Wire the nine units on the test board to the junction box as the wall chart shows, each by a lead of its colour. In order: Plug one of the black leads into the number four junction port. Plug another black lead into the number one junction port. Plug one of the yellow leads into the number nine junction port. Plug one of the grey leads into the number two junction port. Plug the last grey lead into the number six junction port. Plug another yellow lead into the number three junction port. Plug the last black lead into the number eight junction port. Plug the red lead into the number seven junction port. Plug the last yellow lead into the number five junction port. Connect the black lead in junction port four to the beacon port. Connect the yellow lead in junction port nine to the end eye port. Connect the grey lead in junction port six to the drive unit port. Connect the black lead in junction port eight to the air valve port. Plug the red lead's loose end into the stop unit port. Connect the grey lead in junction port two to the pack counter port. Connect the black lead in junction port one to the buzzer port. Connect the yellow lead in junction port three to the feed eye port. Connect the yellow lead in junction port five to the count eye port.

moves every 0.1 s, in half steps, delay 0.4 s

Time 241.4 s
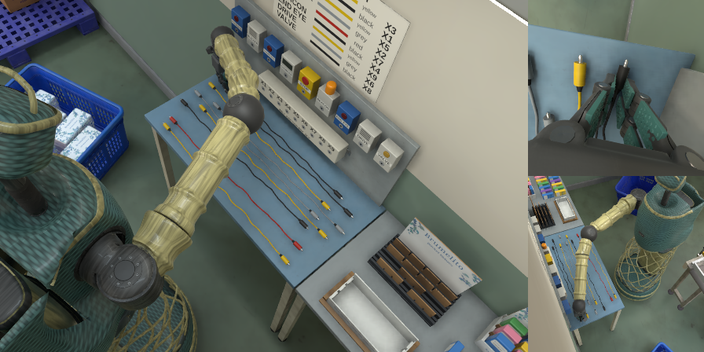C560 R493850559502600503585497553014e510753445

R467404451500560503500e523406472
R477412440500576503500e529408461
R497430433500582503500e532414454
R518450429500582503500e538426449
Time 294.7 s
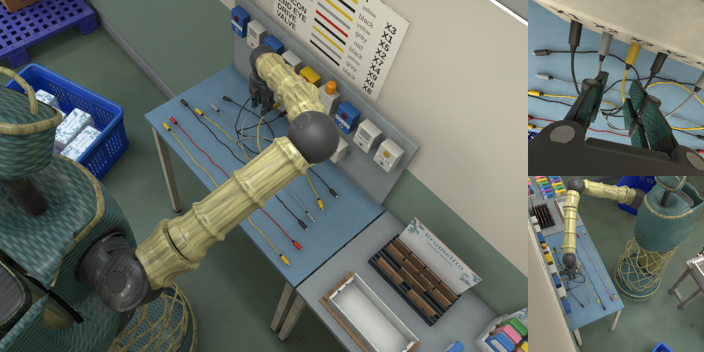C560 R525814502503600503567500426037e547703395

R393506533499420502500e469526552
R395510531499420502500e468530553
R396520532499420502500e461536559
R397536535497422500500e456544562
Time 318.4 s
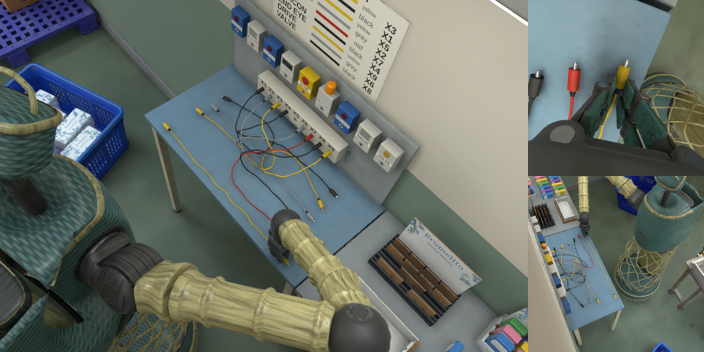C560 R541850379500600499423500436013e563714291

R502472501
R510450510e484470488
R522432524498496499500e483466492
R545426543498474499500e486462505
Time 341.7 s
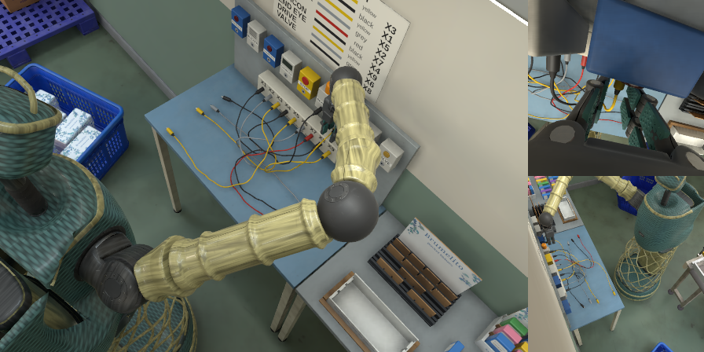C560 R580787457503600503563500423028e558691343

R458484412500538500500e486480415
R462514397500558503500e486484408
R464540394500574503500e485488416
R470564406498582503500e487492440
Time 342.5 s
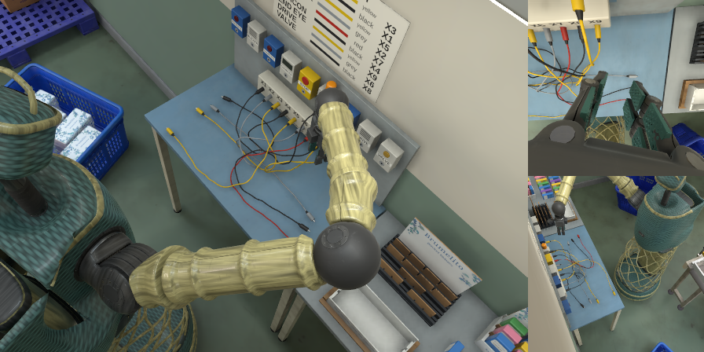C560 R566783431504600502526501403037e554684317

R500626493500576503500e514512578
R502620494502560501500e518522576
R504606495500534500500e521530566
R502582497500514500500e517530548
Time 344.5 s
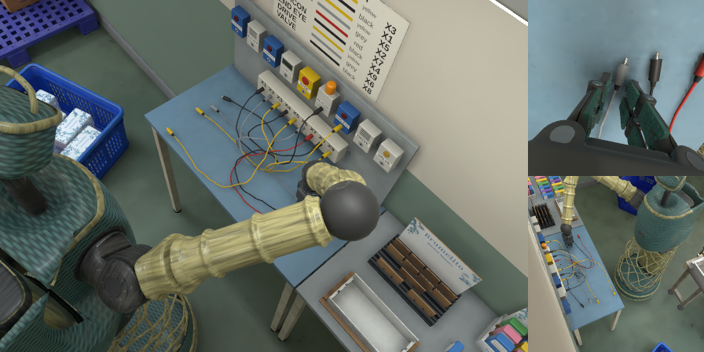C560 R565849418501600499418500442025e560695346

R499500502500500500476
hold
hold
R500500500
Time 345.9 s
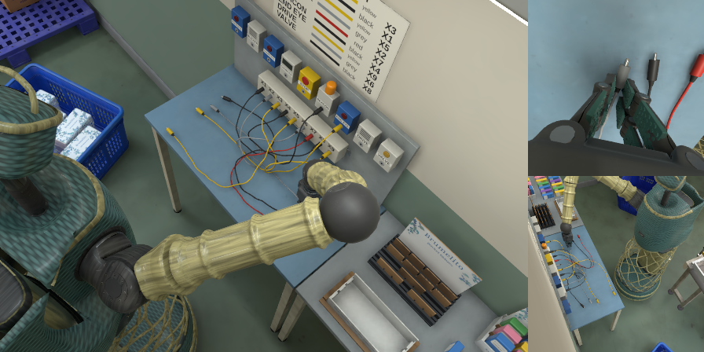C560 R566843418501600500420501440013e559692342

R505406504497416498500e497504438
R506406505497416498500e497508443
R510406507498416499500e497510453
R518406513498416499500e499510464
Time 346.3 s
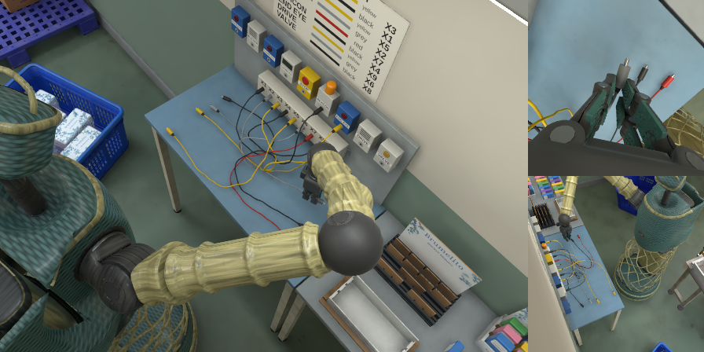C560 R567820419502600501455502411013e557688324

R535418526498424499500e504510491
R553438539498438499500e510510517
R563470549498458499500e513510540
R565494551498478499500e513510552
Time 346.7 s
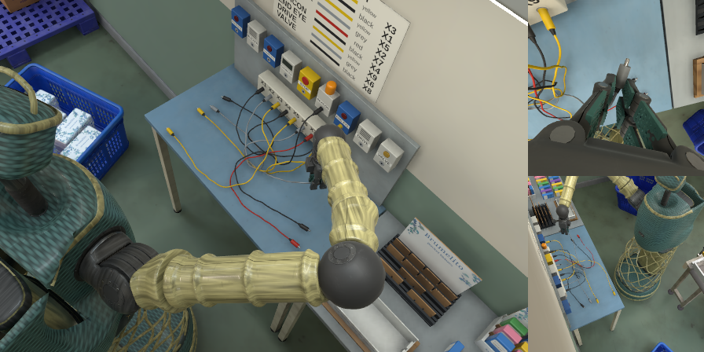C560 R568799420503600502518501402013e556689311

R550506537
R529508521501498498500
R512504511
R502500504
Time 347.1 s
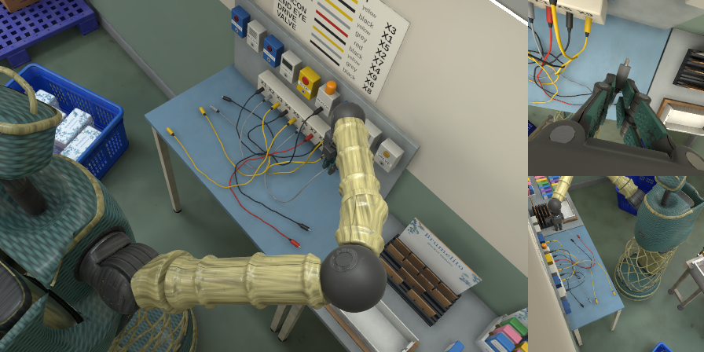C560 R579786427502600503560501420013e558691313

hold
hold
hold
R504498511
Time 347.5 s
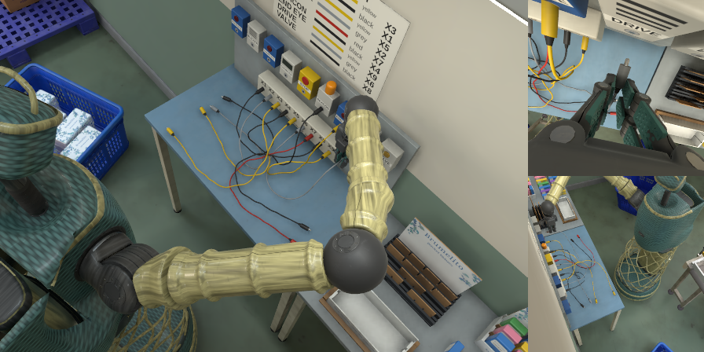C560 R587787433503600502563500423013e560693320

R512496521
R515496524
R514498518
R512500511
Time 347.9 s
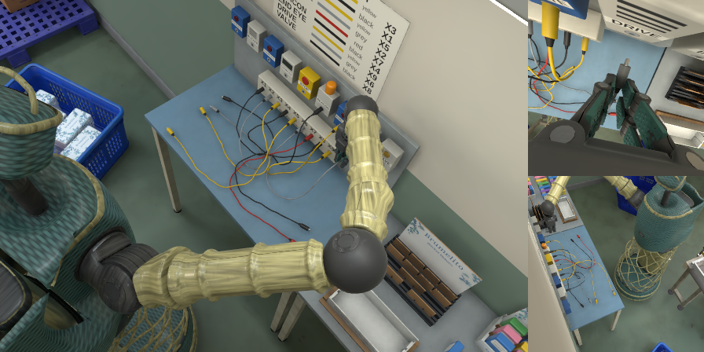C560 R587787433503600503563500423013e560692320

R511498508
R512498511
R513498512e504508511
R513498512
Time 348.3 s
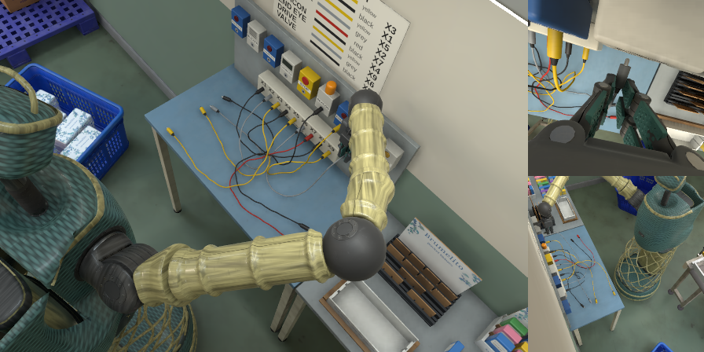C560 R591787438503600502563500423013e560692325

R514498511
R513498510
hold
R502500501
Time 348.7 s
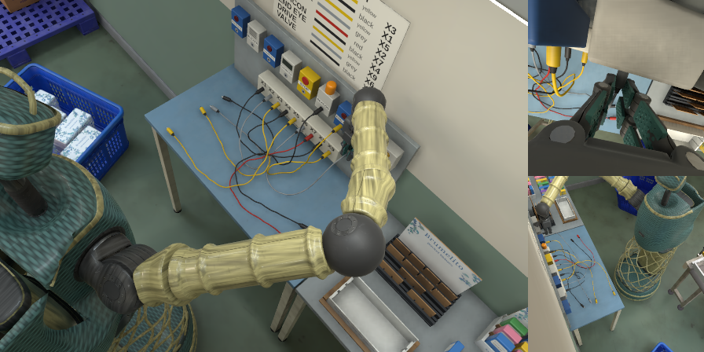C560 R593787439502600502563500422013e560693328

R497500498
R495498496
R494498498
hold
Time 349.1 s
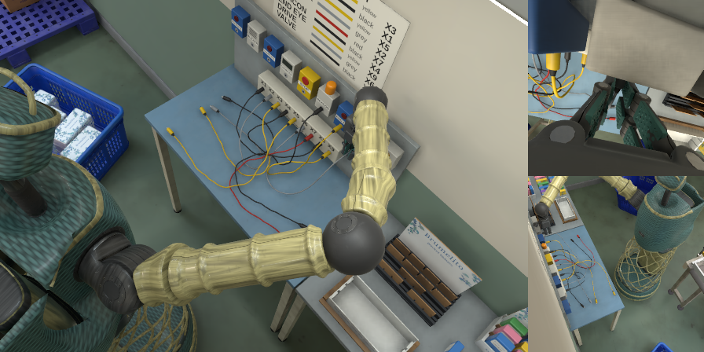C560 R593787440502600502563500423013e560693329

hold
R497498500500500500514
R500498503
hold
R498498499
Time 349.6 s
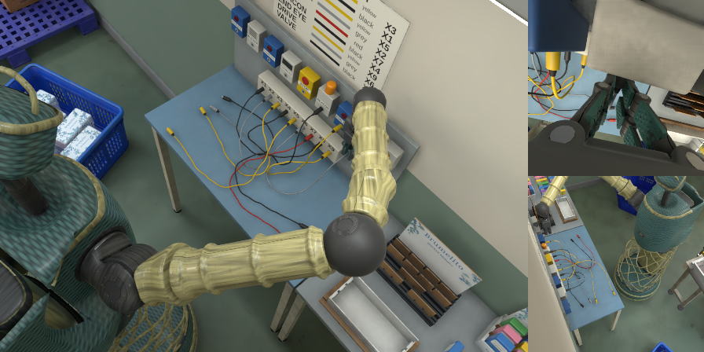C560 R593787440503600503563500422013e560693327

R492490494
R482478487
R464464471e492488457
R446456452500504500509e487484438
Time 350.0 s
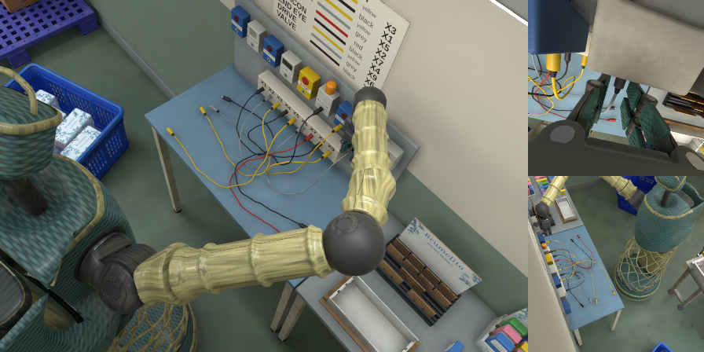C560 R593787440503600503563500422028e560693328

R427470433500520500500e480482423
R412490420499538502500e476486415
R407514414499554502500e475488416
R407536414499564504500e476490425
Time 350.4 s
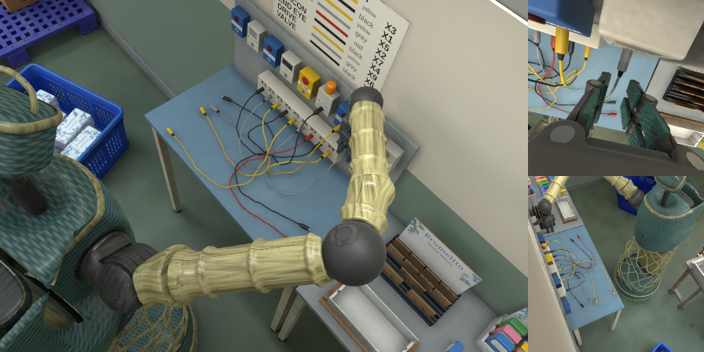C560 R588781435503600503563500422028e559691322

R421566426499570504500e483494450
R437596441498574503500e493498482
R462618464498572503500e506500519
R480630483500568503500e517504548
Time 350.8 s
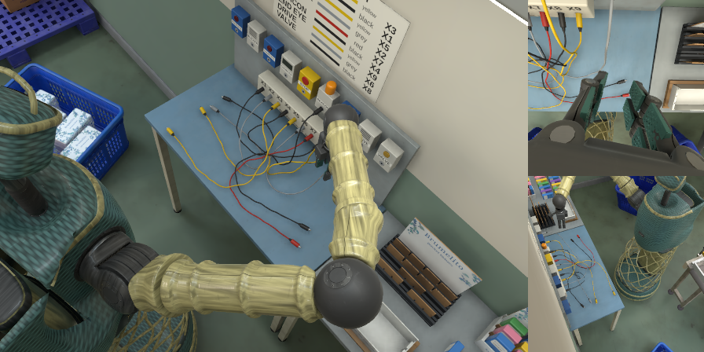C560 R569781417504600502535501406037e554688304

R493634492500562503500e525512566
R498632496500552503500e529522574
R500616500502534501500e529528569
R500596500502516501500e527532555
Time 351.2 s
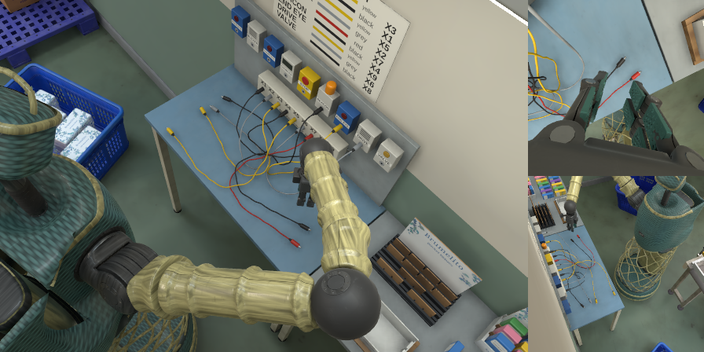C560 R558803406502600500481501402037e552687300

R499566502e520526537
R499540502501502498500e512518521
R499516502501500498500
hold
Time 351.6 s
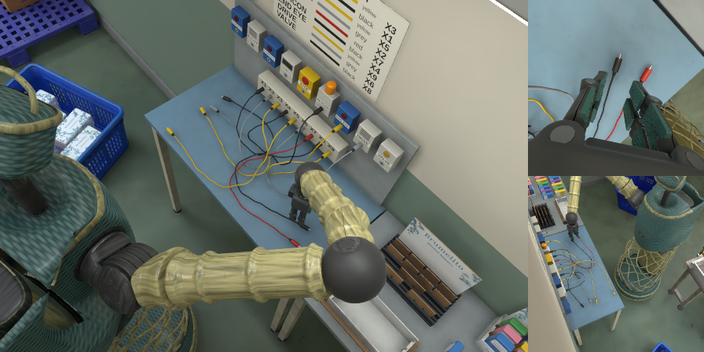C560 R557831405501600499449500414037e558691315

R500498500
hold
hold
hold
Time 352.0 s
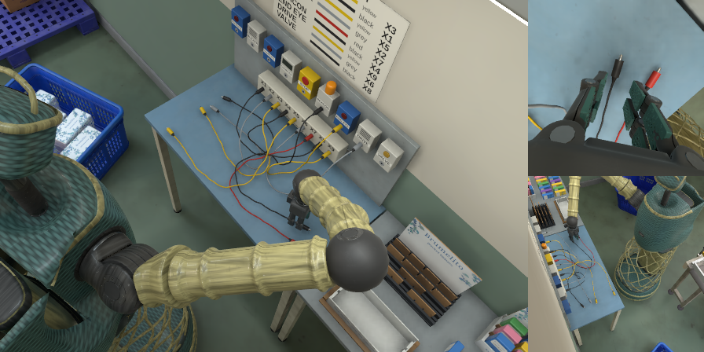C560 R557839406501600500448500414037e561695321

R499508502500500500488
R502520504
R504538505
R504548505e513524532
R502540504e512522524
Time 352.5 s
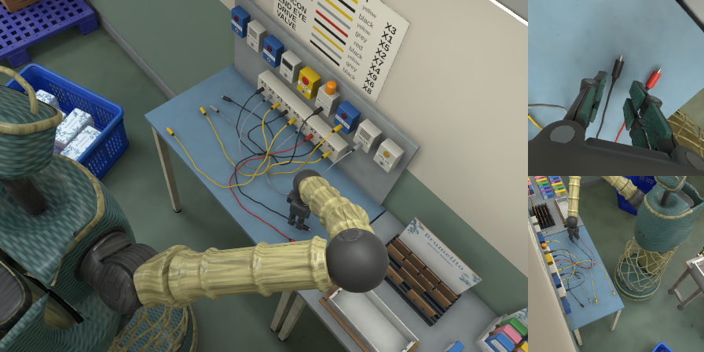C560 R557839406501600500448500414036e561695321

R500524503e506514515
R498510499
R498502499
R499500502500502500500
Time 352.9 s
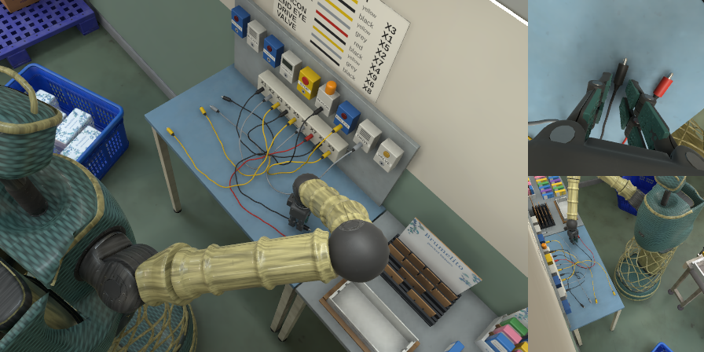C560 R558848406500600499448500414025e563699327

R499500502
R500500500500500500476
hold
hold
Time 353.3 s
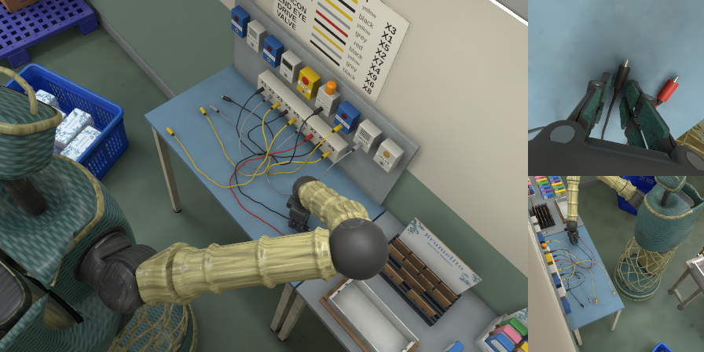C560 R558850406501600500448500414025e564701328

hold
hold
hold
R499486502
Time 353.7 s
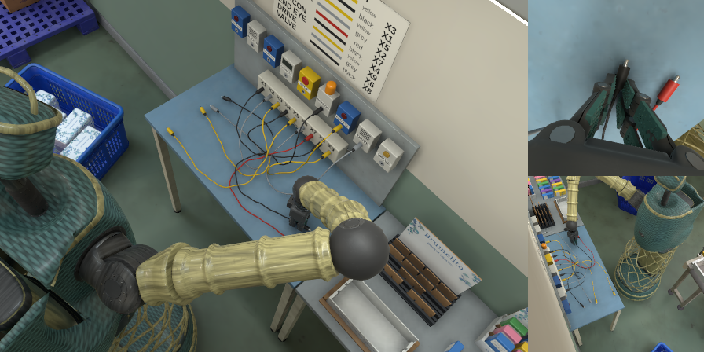C560 R558850407500600500448500415013e564701328

R499470502
R501444498500496500500e486476465
R504420498498490499500e483470445
R511394498498474499500e477468430
R517380498498456499500e474472418
R518372499498440499500e475482416
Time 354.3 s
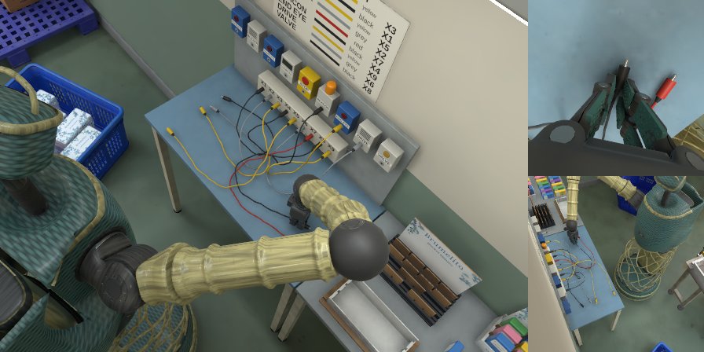C560 R558847407500600500448500415013e563699327

R520370500498432499500e477490423
R524372501498428499500e480496430
R530376503497424498500e485502444
R550392510497428498500e495508466
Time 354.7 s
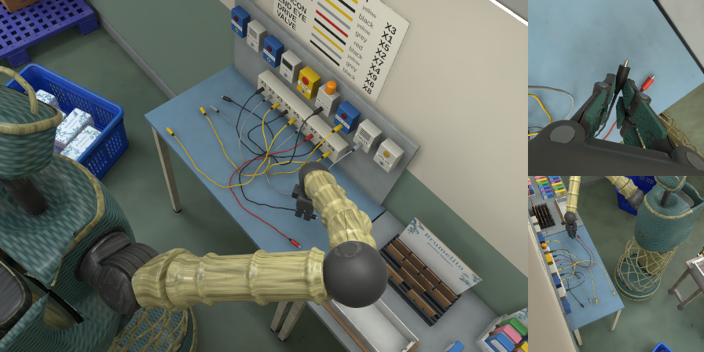C560 R561825406502600501466501406013e558693311

R571416518498436499500e503512492
R596452529498444499500e514514518
R609482534498454499500e523516540
R604502535500472497500e523514547
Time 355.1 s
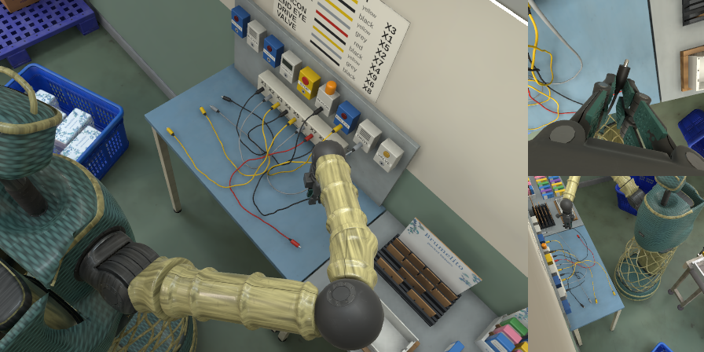C560 R567797406503600502520501402013e554692295

R586512529502488497500e518512543
R557510520e512508534
R533506512e508504523
R515502506500500497500e504502511
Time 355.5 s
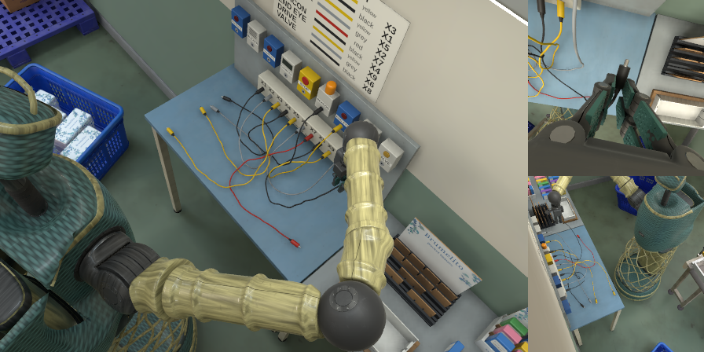C560 R586785411502600502559501419013e557695298

Re502502504
hold
hold
hold
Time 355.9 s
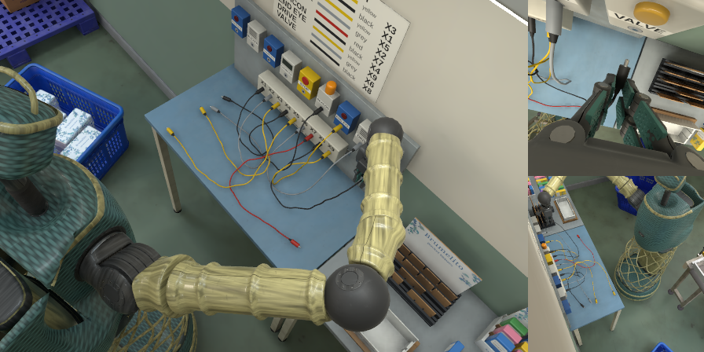C560 R600787416503600503563501423013e560697305

hold
hold
hold
hold
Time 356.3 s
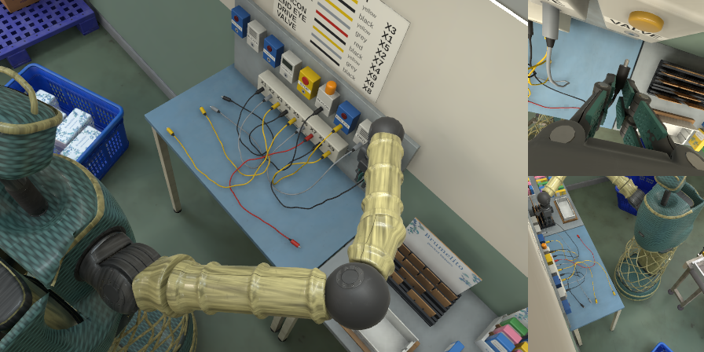C560 R601787416503600503563500423013e560697305

R506498512
R513496520
R516496522
R515498516
R512498511
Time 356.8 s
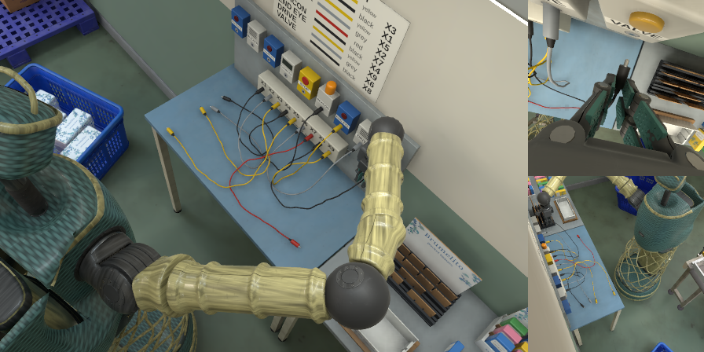C560 R601787416503600503563500423013e560697305

R510498510
R512498511
R513498512
R513498512
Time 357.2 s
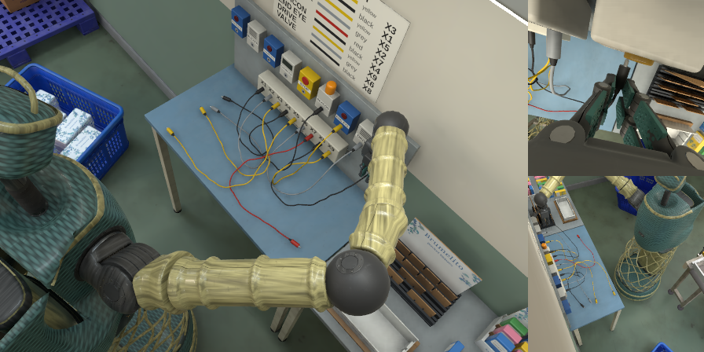C560 R605787420503600502563500423013e560696311

R513498512
hold
R505498504
R500498500
